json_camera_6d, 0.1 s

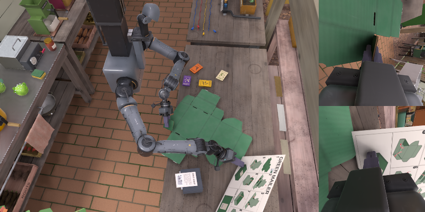R 464 330 1346, 86 48 17, 36 -35 -86, 0. L 53 124 1548, 10 98 18, -57 20 -80, 7. Base. Camera 1408, -9 -53 -85
{"right": {"position": [0.464, 0.330, 1.346], "rotation": [0.353, -0.807, 0.474, 0.362, -0.349, -0.864], "gripper": 0.000}, "left": {"position": [0.053, 0.124, 1.548], "rotation": [0.818, 0.016, -0.574, -0.565, 0.203, -0.800], "gripper": 0.007}, "base": [0.000, 0.000, 0.000]}

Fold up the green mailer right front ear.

{"right": {"position": [0.466, 0.336, 1.347], "rotation": [0.358, -0.803, 0.476, 0.362, -0.351, -0.864], "gripper": 0.005}, "left": {"position": [0.044, 0.119, 1.552], "rotation": [0.821, 0.020, -0.571, -0.563, 0.199, -0.802], "gripper": 0.000}, "base": [0.000, 0.000, 0.000]}
